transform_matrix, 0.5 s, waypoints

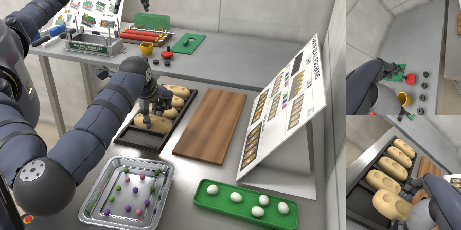R 453 -212 88, 0 -1 -100, 63 77 0, 41, tips 16 19 124, 24 74 125, 7 75 125, -10 41 60, -22 41 54. L 501 280 255, 0 0 -100, -100 0 0, 96, tips 15 12 123, 21 -106 124, 4 -106 125, -13 -107 122, -28 -104 102. Camera 291 -941 605, 24 79 -56, 96 -30 -1
right matrix: -0.773 0.634 0.002 0.453 0.634 0.773 -0.005 -0.212 -0.005 -0.003 -1.000 0.088; gripper: 0.041; thumb: 0.016 0.019 0.124; index: 0.024 0.074 0.125; middle: 0.007 0.075 0.125; ring: -0.010 0.041 0.060; little: -0.022 0.041 0.054
left matrix: 0.001 -1.000 -0.003 0.501 -1.000 -0.001 -0.001 0.280 0.001 0.003 -1.000 0.255; gripper: 0.096; thumb: 0.015 0.012 0.123; index: 0.021 -0.106 0.124; middle: 0.004 -0.106 0.125; ring: -0.013 -0.107 0.122; little: -0.028 -0.104 0.102

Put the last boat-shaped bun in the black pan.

right matrix: -0.783 0.622 -0.004 0.422 0.622 0.783 -0.004 -0.188 0.001 -0.005 -1.000 0.072; gripper: 0.025; thumb: 0.016 0.024 0.123; index: 0.024 0.072 0.124; middle: 0.006 0.072 0.125; ring: -0.010 0.042 0.059; little: -0.021 0.040 0.055
left matrix: 0.002 -1.000 -0.002 0.501 -1.000 -0.002 0.000 0.280 0.000 0.002 -1.000 0.254
